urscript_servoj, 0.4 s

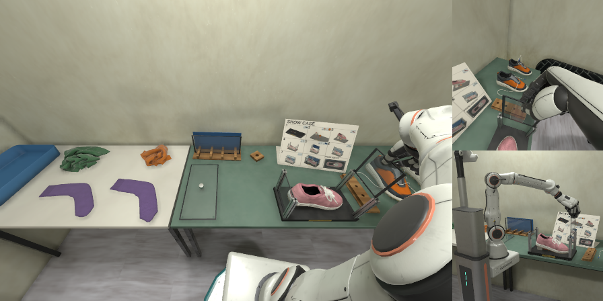R joints 37 -5 110 -39 42 60, 514 -388 341, 36 -2 -93, 9 -99 6, 0, tips 20 57 176, 33 74 178, 8 76 177, -14 61 79, -31 60 72. Torso joints 491. Base. Camera 23 168 763, 72 12 -68, 16 -99 0
servoj([0.6532, -0.0902, 1.9215, -0.6876, 0.7314, 1.0550])
rq_move(255)
set_thumb([0.020, 0.057, 0.176])
set_index([0.033, 0.074, 0.178])
set_middle([0.008, 0.076, 0.177])
set_ring([-0.014, 0.061, 0.079])
set_little([-0.031, 0.060, 0.072])
set_torso([0.491])
set_base([0.000, 0.000, 0.0000])

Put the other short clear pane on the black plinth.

servoj([0.6540, -0.0875, 1.9347, -0.6934, 0.7144, 1.0722])
set_thumb([0.025, 0.093, 0.159])
set_index([0.029, 0.055, 0.170])
set_middle([0.007, 0.059, 0.169])
set_ring([-0.014, 0.062, 0.079])
set_base([0.000, 0.000, 0.0001])
